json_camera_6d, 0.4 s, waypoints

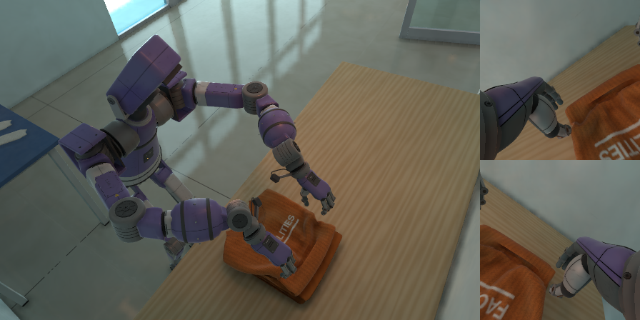R 119 305 996, 15 68 72, 81 33 -48, 39, tips 15 18 125, 21 70 125, 5 74 125, -13 70 121. L 249 154 1112, 15 68 72, -81 -33 48, 45, tips 15 -17 125, 21 -78 126, 4 -74 126, -12 -74 122. Base. Camera 1134, -10 -66 -74
{"right": {"position": [0.119, 0.305, 0.996], "rotation": [0.563, -0.654, 0.505, 0.813, 0.329, -0.481], "gripper": 0.039, "thumb": [0.015, 0.018, 0.125], "index": [0.021, 0.070, 0.125], "middle": [0.005, 0.074, 0.125], "ring": [-0.013, 0.070, 0.121]}, "left": {"position": [0.249, 0.154, 1.112], "rotation": [-0.567, 0.652, -0.504, -0.810, -0.330, 0.484], "gripper": 0.045, "thumb": [0.015, -0.017, 0.125], "index": [0.021, -0.078, 0.126], "middle": [0.004, -0.074, 0.126], "ring": [-0.012, -0.074, 0.122]}, "base": [0.000, 0.000, 0.000]}

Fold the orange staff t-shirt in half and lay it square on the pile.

{"right": {"position": [0.138, 0.330, 1.013], "rotation": [0.563, -0.654, 0.505, 0.809, 0.312, -0.498], "gripper": 0.024, "thumb": [0.015, 0.026, 0.125], "index": [0.021, 0.061, 0.125], "middle": [0.004, 0.065, 0.125], "ring": [-0.013, 0.062, 0.121]}, "left": {"position": [0.264, 0.183, 1.125], "rotation": [-0.567, 0.653, -0.501, -0.807, -0.320, 0.495], "gripper": 0.030, "thumb": [0.015, -0.024, 0.125], "index": [0.021, -0.069, 0.126], "middle": [0.004, -0.066, 0.125], "ring": [-0.012, -0.066, 0.122]}, "base": [0.000, 0.000, 0.000]}
